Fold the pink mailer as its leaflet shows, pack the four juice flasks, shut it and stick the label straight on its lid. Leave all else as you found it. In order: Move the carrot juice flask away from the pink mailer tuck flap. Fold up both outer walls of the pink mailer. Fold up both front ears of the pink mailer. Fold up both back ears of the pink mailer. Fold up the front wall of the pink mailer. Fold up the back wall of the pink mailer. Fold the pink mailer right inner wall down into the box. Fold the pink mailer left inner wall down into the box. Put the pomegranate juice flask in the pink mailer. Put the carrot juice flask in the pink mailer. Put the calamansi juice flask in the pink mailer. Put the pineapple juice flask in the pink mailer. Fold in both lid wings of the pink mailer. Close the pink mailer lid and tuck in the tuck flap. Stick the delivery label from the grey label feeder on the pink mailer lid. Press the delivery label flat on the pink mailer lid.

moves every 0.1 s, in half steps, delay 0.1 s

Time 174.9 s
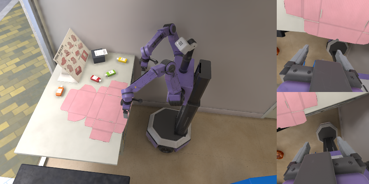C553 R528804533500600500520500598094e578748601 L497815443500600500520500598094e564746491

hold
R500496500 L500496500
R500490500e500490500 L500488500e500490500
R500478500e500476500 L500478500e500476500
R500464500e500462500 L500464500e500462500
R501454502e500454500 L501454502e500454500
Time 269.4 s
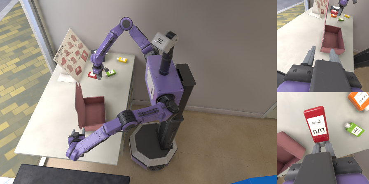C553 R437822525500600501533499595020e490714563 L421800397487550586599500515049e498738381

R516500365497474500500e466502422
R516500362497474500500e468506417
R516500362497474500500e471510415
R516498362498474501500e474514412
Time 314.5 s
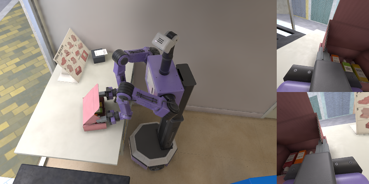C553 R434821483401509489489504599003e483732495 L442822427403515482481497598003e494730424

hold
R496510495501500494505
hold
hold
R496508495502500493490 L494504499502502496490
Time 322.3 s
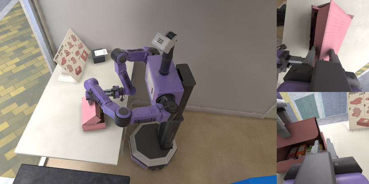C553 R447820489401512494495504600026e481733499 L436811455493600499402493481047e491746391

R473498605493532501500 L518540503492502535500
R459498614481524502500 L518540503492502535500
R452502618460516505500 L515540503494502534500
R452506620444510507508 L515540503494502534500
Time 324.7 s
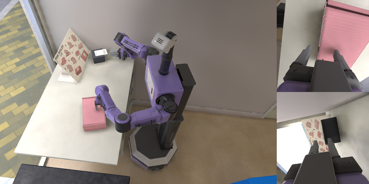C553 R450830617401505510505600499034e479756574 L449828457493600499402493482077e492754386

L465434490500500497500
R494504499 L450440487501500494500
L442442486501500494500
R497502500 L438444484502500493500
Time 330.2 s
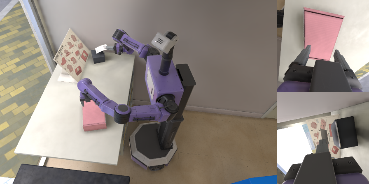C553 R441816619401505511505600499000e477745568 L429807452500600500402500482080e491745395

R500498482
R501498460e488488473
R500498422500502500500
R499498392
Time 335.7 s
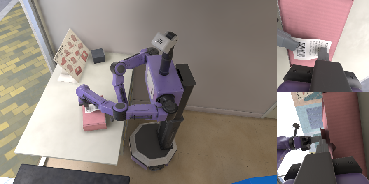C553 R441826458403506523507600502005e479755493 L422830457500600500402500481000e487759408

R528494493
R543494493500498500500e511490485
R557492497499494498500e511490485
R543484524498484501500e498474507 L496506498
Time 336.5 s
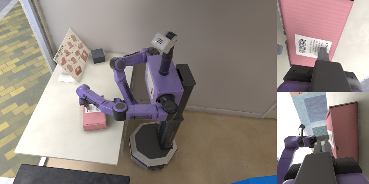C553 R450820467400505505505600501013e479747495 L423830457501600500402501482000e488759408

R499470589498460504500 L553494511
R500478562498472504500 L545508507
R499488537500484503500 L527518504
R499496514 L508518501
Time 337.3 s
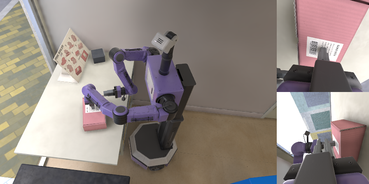C553 R450815482402502481502600500013e477735504 L432829459500600500402501481000e488756400

L549490509
L546506509
L534518506e503512485
L517520504e501516494
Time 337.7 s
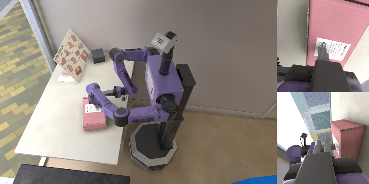C553 R450815482402502481502600501013e477735504 L439829460500600500402500481000e489755396

hold
L500488500
L497464497
L487436487
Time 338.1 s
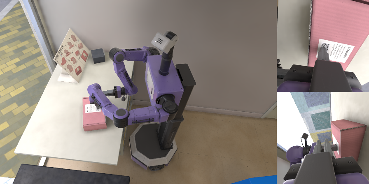C553 R450815482402502481502600501013e477735504 L440829461501600500402501481000e489757395

L474416475
L461404462
L456402456500500500532
L460418461
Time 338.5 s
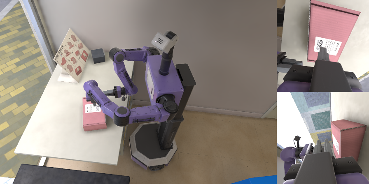C553 R450815482402502481502600501013e477735504 L435815456500600500402500481000e490749394

L470444470500500500540
L483474486500500500538
L493494495500500500530
L499506498
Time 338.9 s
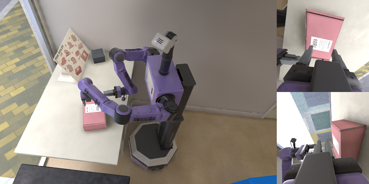C553 R450815482402502481502600501013e477735504 L430805451500600501402500481070e491744394

L500508500
hold
hold
hold
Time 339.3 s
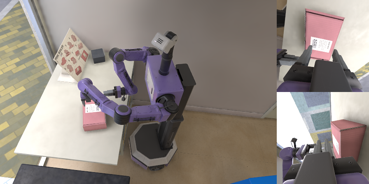C553 R450815482402502481502600501013e477735504 L430806451500600500402500481070e491744394

R491496508 L509496492
R479492515 L519490482
R459484532 L536480465
R442478543500500500506 L550472451
R433474550 L561466442
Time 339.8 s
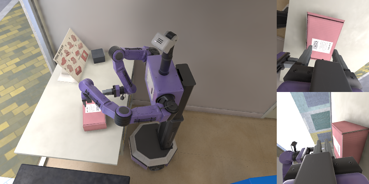C553 R446814484402502481502600500013e476734508 L433805448500600500402500482070e493743389

R434474549500500500540 L561464442
R451480538500500500540 L550470454
R469488525500500500511 L536480468
R485494513 L519490482
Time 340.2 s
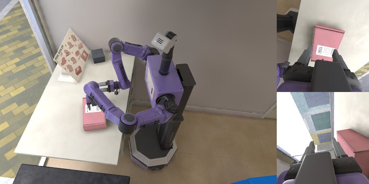C553 R435809493402502481502600501059e474728522 L443799439500600501402500481070e500739376

L508496491
hold
hold
hold
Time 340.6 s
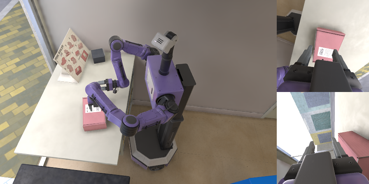C553 R433809495402502481502600501060e474727525 L446798436500600501402500481070e502738374

hold
hold
hold
hold
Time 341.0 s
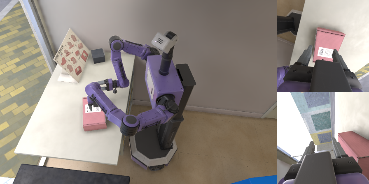C553 R433809495402502481502600501060e475727525 L446797436500600500402500481070e502738374

hold
hold
hold
hold
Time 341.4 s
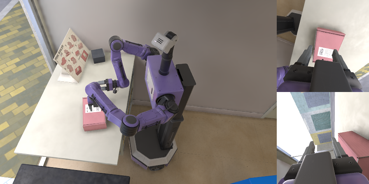C553 R433809495402502481502600501060e475727525 L446798436500600500402500481070e502738374

done
